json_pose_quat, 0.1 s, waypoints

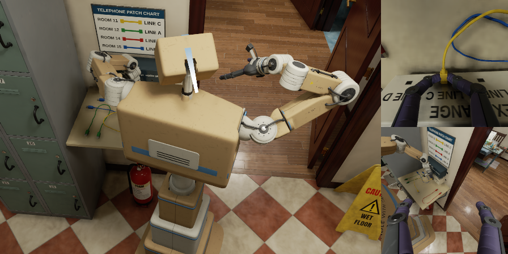R 246 -127 587, 48 64 -60, 84 -53 12, 126, tips 0 -74 146, 0 74 147. L 463 430 68, 28 6 -96, -24 97 -1, 8, tips 0 12 145, 0 -13 146. Base. Camera -798 -248 1383, 64 18 -74, 32 -95 4
{"right": {"position": [0.246, -0.127, 0.587], "rotation": [0.169, -0.770, -0.456, -0.412], "gripper": 0.126, "thumb": [0.000, -0.074, 0.146], "index": [0.000, 0.074, 0.147]}, "left": {"position": [0.463, 0.430, 0.068], "rotation": [0.142, -0.119, 0.983, 0.013], "gripper": 0.008, "thumb": [0.000, 0.012, 0.145], "index": [0.000, -0.013, 0.146]}, "base": [0.000, 0.000, 0.000]}

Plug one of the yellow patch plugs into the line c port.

{"right": {"position": [0.248, -0.126, 0.587]}, "left": {"position": [0.464, 0.430, 0.069], "rotation": [0.148, -0.118, 0.982, 0.020], "gripper": 0.000, "thumb": [0.000, -0.012, 0.132], "index": [0.000, 0.024, 0.123]}}
